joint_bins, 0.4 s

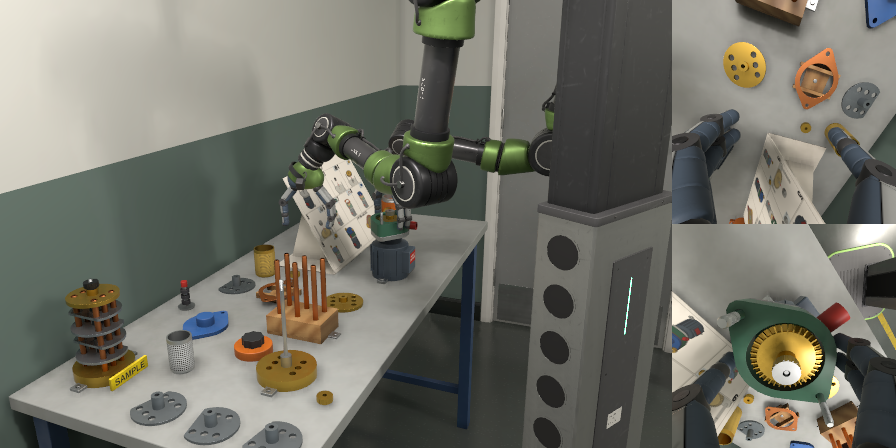R joints -35 5 94 -26 -68 -138, 494 9 162, 0 0 -100, -100 8 0, 103, tips 0 -59 145, 12 60 147, -12 61 147. L joints -3 3 102 -28 -76 -134, 530 246 193, 0 0 -100, 74 68 0, 98, tips 0 59 146, 12 -56 147, -12 -56 147. Torso joints 816. Base. Camera -717 1000 646, 79 -53 -30, -57 -82 -3

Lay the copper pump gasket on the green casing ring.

130 122 165 132 100 114 243 128 121 128 128 132 128 128 132 128 140 129 113 136 150 115 238 128 130 128 128 128 128 128 128 128 128 128 128 128
